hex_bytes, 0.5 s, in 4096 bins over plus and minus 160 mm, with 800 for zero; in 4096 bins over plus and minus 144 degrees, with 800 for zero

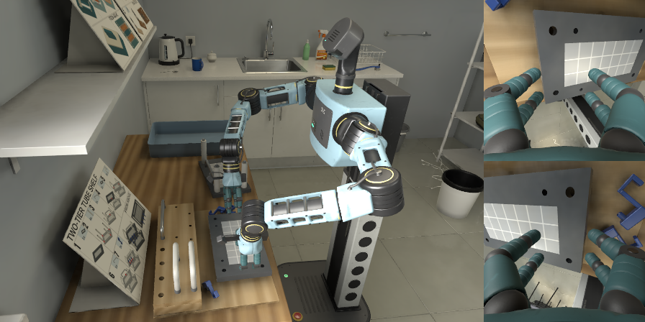R -16 774 1025, 6 93 -37, -16 37 91, 59, tips 18 -38 131, 19 38 131, -19 38 131, -19 -38 131. L 30 749 765, -6 93 37, -16 -37 91, 60, tips 19 38 131, 19 -38 131, -19 -38 131, -19 38 131. Base. Camera 859, 1 49 87, 100 -2 0

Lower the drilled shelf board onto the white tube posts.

7F283E8E78077FD7FA77C8008008008008008008008008008008008007F97B58F580080080077F800800800800800800800800800800800800800800800
